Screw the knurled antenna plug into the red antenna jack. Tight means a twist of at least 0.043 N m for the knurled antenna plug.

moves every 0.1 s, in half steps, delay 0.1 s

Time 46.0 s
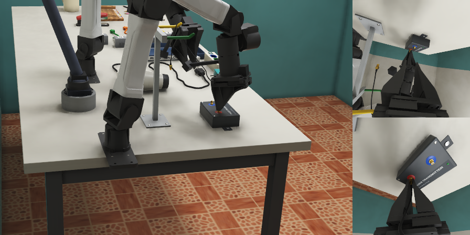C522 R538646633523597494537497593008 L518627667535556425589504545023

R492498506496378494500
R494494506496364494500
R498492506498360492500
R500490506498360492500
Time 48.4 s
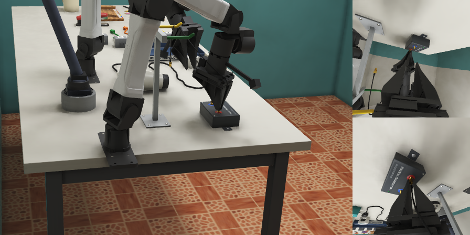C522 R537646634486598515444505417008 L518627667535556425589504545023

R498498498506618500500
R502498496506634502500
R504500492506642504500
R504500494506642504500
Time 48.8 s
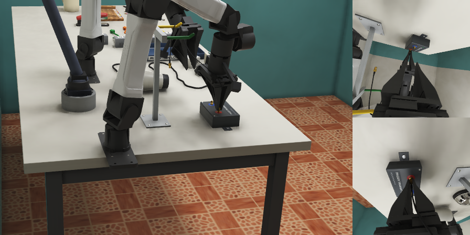C522 R537645634499597523406507467008 L518627667535556425589504545023

R502500496506642504500
R502500496506640502500
R502500494506640502500
R502502494504640504500
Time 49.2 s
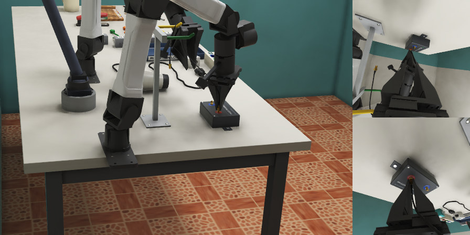C522 R538645633515597521412504547008 L518627667535556425589504545023

R504504496504642504500
R504504496502642504500
R504502496502638504500
R504502496502620504500
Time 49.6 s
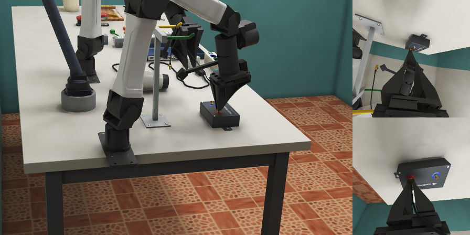C522 R538646633525596509466500594008 L518627667535556425589504545023

R504502496502596502500
R504502496500560502500
hold
R504500498
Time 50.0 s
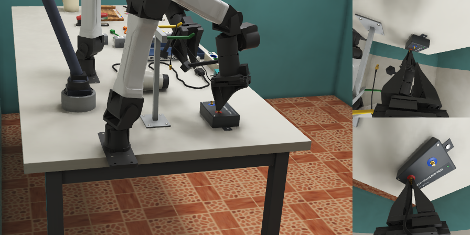C522 R538646633524597495531497595008 L518627667535556425589504545023

hold
hold
R498500502498470498512
R494498506500436498500
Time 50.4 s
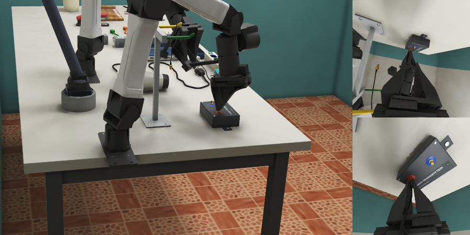C522 R538646633523597493538497593008 L518627667535556425589504545023

R494498506500400496500
R492498506498378496500
R494496506496364494500
R498496506496360492500
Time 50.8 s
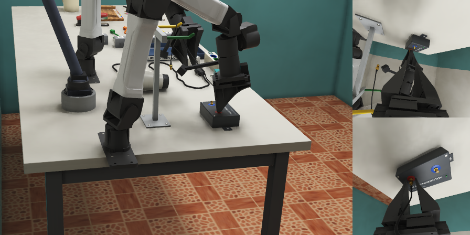C522 R537646633525597502500498600020 L518627667535556425589504545023

R500496506498360494500
R500500506496360498500
R498500508496360498500
R498498508496358496500
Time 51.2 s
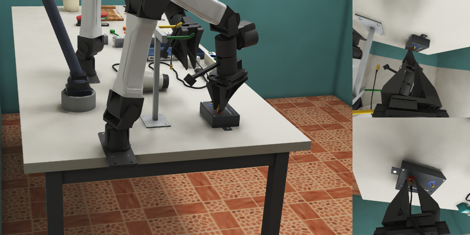C522 R537646634517597519421502561020 L518627668535556425589504545023

R500498508498360496500
R500502506496360496500
R502502502496362498500
R504500500496366498500
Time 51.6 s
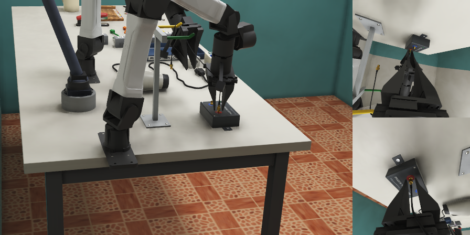C522 R537646634501597524402505482020 L518627668535556425589504545023

R506500498496382498500
R506500496496406496500
R506500496496442498500
hold
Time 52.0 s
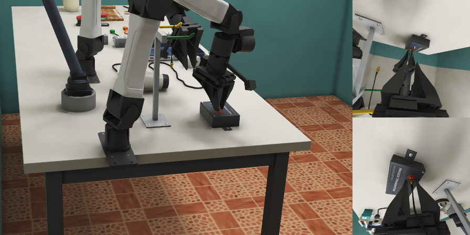C522 R537646634487598516438505422020 L517627667535556425589504545023

hold
hold
hold
hold
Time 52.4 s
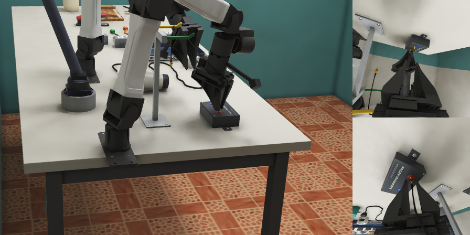C522 R537646634486598514447504415020 L517627667535556425589504545023

R500498502502528500480
R494496506506558500500
R494496504506594500500
R498498500506618498500
